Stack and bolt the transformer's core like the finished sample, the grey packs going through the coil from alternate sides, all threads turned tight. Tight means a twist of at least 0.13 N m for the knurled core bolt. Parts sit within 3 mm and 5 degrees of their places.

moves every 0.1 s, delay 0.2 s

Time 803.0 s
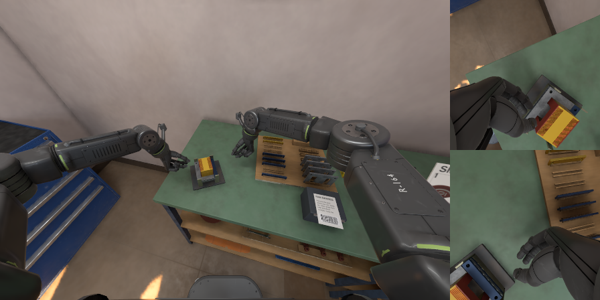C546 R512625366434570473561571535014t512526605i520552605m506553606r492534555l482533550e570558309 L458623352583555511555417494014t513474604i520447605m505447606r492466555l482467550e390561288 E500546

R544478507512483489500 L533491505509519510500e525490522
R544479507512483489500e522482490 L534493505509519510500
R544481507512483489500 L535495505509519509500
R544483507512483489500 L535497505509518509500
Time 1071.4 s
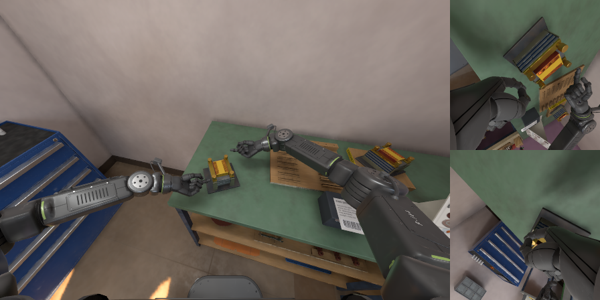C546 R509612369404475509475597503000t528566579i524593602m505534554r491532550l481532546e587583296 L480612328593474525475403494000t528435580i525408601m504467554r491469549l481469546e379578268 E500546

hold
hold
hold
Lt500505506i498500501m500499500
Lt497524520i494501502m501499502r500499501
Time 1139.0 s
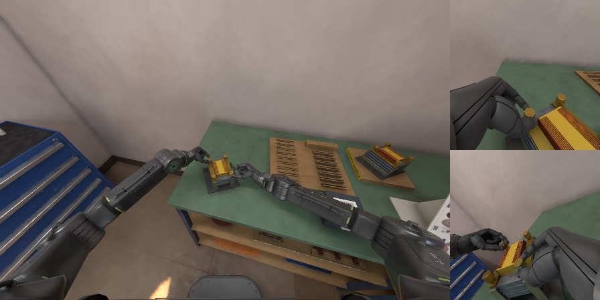C546 R506631344404526499499500600003t512529604i513552606m506538553r492535548l482535543e600600272 L480630362570571503504501400005t514473604i513448605m506463553r492466548l482465543e404605276 E500546

R497500498500511500500r499501500 L499499501500513499500t499481493i503520492
R497500498500511500500 L499499500500513500500t499479492i504521491r499499499
R497500498501510500500 L500499500500513500500t499477490i503522489
R498500498501510500500 L500498500500513500500t500474488i501525487
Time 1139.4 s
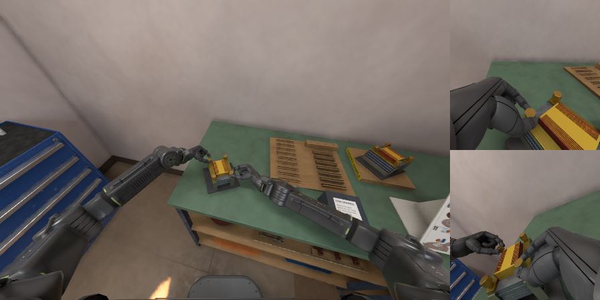C546 R506631344404526509510501600003t512529604i513552605m506538553r492535547l482535542e598605266 L480630362570571494491500400005t515473604i514449605m506462552r492465547l482465543e403601280 E500546

R498500498501510500500 L500499500500513500500t501472486i504528485r500499500
R497500498500511500500 L499500500500514500500t502471486
R497501498500511500500 L499500500500514500500i506528485
R497500498500511500500 L499499500500514500500t501472486
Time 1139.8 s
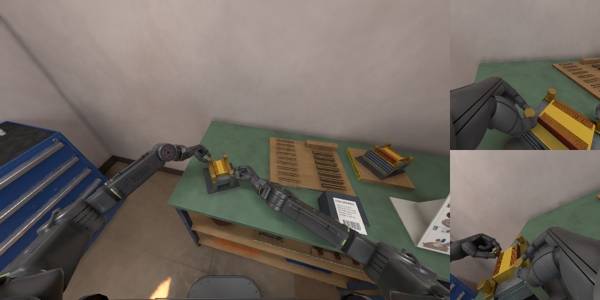C546 R506631344406526521522500598003t512529603i513552605m506538553r491536547l482535542e595611260 L480630362568571482475500403004t514473604i513449605m506462552r491464547l482465543e404599283 E500546

R498500498500511500500t506527487i506470484 L500499500500514500500
R498500498500512500500 L500499500500514500500
R498500498501512500500i506469483e480516484 L500499500500514500500
R498500499501512500500 L499499500500514500500
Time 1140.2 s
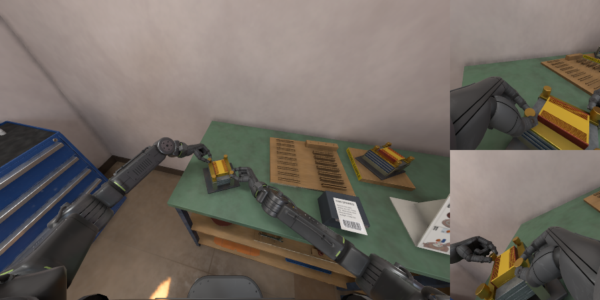C546 R506631343409526531532501595003t512529603i513552606m506538553r491536547l482535542e591616254 L480630363565571473461500408005t515473604i513449605m506462552r491464547l482465543e408599286 E500546

R498500499501512500500 L500499500499515500500
R498500499500513500500 L500499500499515500500
R498500498500513500500 L500499500499515500500t499471486
R498500498500513500500 L500499500500514500500
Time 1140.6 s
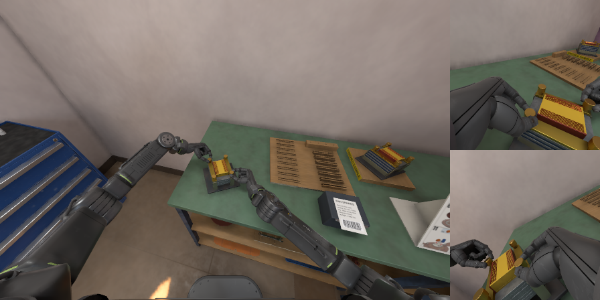C546 R506631343414526544545500589003t512529603i514552606m506538553r491536547l482535542e585621249 L480631363559571461445500416005t516473604i513449605m506462552r491464547l482465543e413597291 E500546

R498500498500514500500 L500499500500512501500
R498500498501515500500 L499499499500510501500
R498500498501516500500 L499499499500507501500
R498500499501516500500
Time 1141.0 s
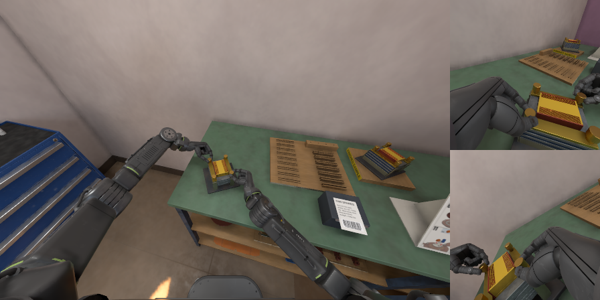C546 R506631343421526556558501582003t512530603i514553606m506538553r491536547l482535542e577626243 L480631363553571453433500426005t516473604i513449605m506462552r491464547l482465543e419595296 E500546

R498500499500516500500e468508490 L499499499500502500500t498471485
R498500499500515500500e476505497
R497499499500513500500
R497499500500511500500e483503501 L498499500
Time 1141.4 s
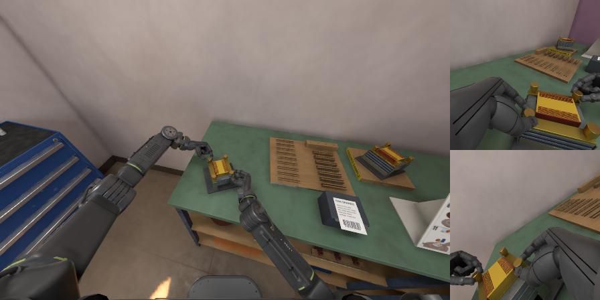C546 R506631343431526567570500572003t512529603i514552606m506538553r491536547l482535542e565629238 L480631363551571451430500429004t515473604i513449605m506462552r491464547l482465543e422593298 E500546

R497499501500508499500
Rt507526488i506469483
hold
hold
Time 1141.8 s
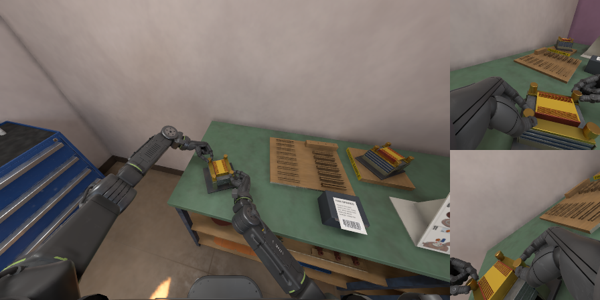C546 R506631343441527576579500562002t512530603i514552605m506538553r491536547l482535542e560630237 L480630363550571450429501429004t514472604i513449605m506462552r491464547l482465543e422593298 E500546

R499500500500500500500 L499500499
Lt498472486
hold
hold
R500499499 L500499499
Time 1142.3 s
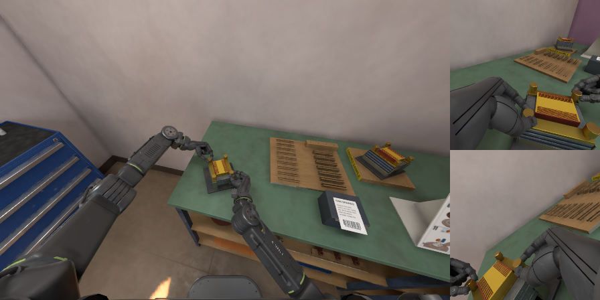C546 R506631343441527576579500561002t512530603i513551605m506538553r491536547l482535542e559630237 L480630363550571450429501429004t514472604i513449605m506462552r491464547l482465543e422593298 E500546

hold
hold
hold
R500499499 L500499499
hold
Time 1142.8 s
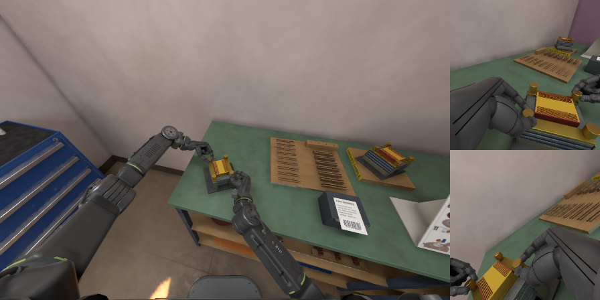C546 R507631342441527576579500561002t512529603i513551605m506538553r491536547l482535542e560630237 L481630362550571450430500429004t514472604i513450605m506462552r491464547l482465543e422593298 E500546

Rt506525489i506474486
Rt505519492i504481490l500500501
Rt504510497i502487494m500500501r500500501
Rt503504499i501492497m500499502r500500502l501499502
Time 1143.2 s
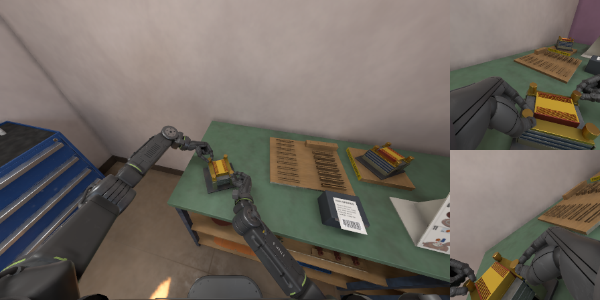C546 R507631342441527576579500561000t513532603i514547604m506538553r491536547l481535543e560630236 L481630363550571450430500429004t513472604i513450604m506462552r491464547l482465543e422593298 E500546

Rt502502499i501496498m500499501r500500501l500499501 Lt499482493i503518493
Rt500501500i500499500m500500499r500500499l500500499 Lt500497499i501503499
Rt500501500i500500499 Lt500501500i500499500
Rt501500500i500501500 Lt500501500i500499500
Rt501499500i500501500 Lt500501500i500498500
Rt501497500i500502500 Lt500502500i500498500
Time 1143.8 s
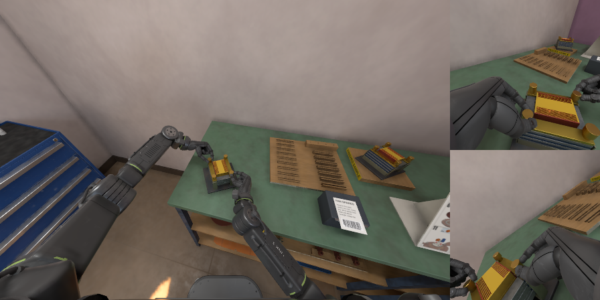C546 R507631342441527576579500561000t512531603i513549604m506538553r491536547l481535543e560630236 L481630363550571450430500429007t513474604i513448605m506462552r491464547l482465543e422593298 E500546

Rt501490501i500508501m500500502r500500501l501499502 Lt500507500i500493500m500501502r500501502l500500501
Rt501487501i499511500m500500504r500498503l501498504 Lm500502506r500501503l501502503
Rt501487501i499509500m500498505r500499505l500499503 Lt500504500i500496500m500502506r500502506l500502504
Rt500495501i500503501m500499506r500499503 Lm500501506l500501502
Ri500500501m500500505r500500502l501499502 Lm500499505r500500503l500500501
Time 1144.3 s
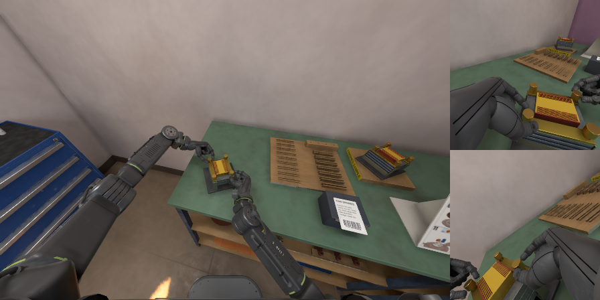C546 R507631342441527576579500561008t513526603i513555605m506538554r491535548l482534544e560630237 L481630363550571450430500429013t513479604i513443605m506463553r491464548l482465544e422593298 E500546

Rt500502500r500500502l501499503 Lr500500502l501500501
Rm500500502 Lr500500502
Rr500500502 Ll500500501
Rr500500502l500500501 Ll500500501
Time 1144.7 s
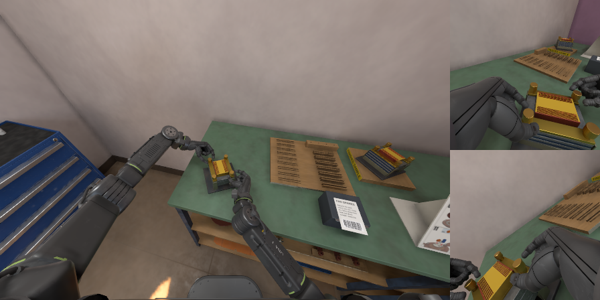C546 R507631342441527576579500561018t513518604i513560606m506537561r491534552l482533547e560630236 L481630362550571450430500429016t513481604i513441605m506464561r492466553l482467547e422593297 E500546

Rl500500501 Lr500500501l500500501
Ll500500501
L499499499500497500500l500500501
L497500500500493500500l500500502
L497500499500489500500
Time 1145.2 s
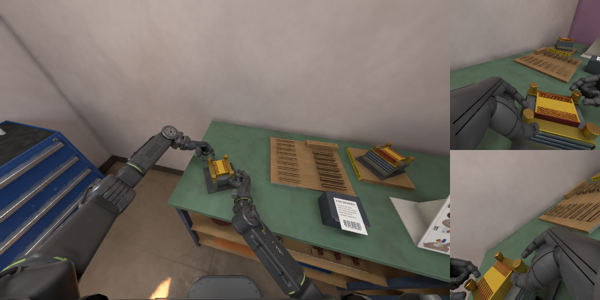C546 R507631342441527576579500561016t513519604i513560606m506536562r491534555l482532550e560630236 L481630362550571450430500429017t513481604i513441605m506463562r492466555l482467549e422593297 E500546

L497500498500485501500
L498499498500484500500
L499499497500483500500
L499499497500483500500
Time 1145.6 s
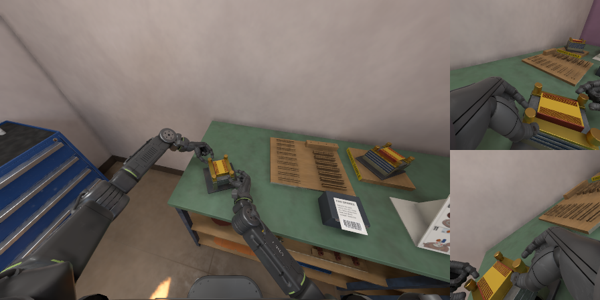C546 R507631342441527576579500561016t513519604i513560606m506536562r491534555l482533550e560630236 L480630363556571457440500420016t513481604i513441605m506463562r492466555l482467550e418596294 E500546

L500499497500483500500
L500500497500484500500
L500500497500484499500
L500499497501484499500
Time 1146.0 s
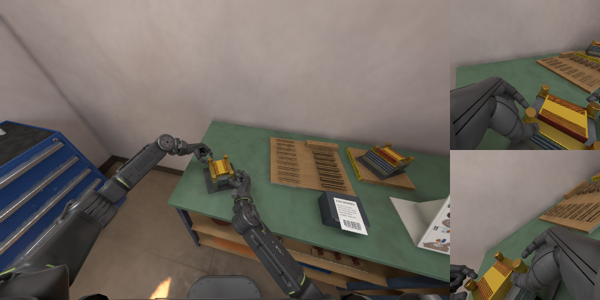C546 R507631342441527576579500561016t513519604i513560606m506536562r491534555l482533550e560630236 L480630363563571469456499410016t513481604i513441605m506463562r492466555l482467550e411598288 E500546

L500499497501484500500
L500499497501485500500
L501499497500487500500
L501499498500489500500
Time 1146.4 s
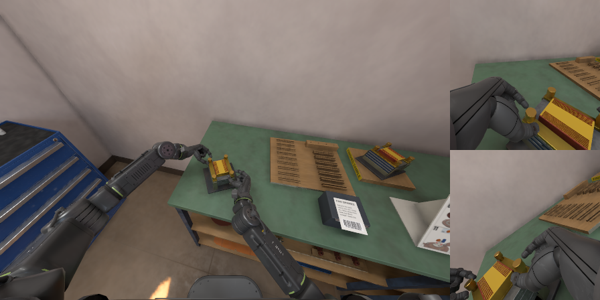C546 R507631342441527576579500561016t513519604i513560606m506536562r491534555l482533550e560630236 L480630363568571482474500403016t513481604i513441605m506463562r492466555l482467550e406600284 E500546

L501499498500491500500e495500496
L501500498500494500500
hold
L500499499
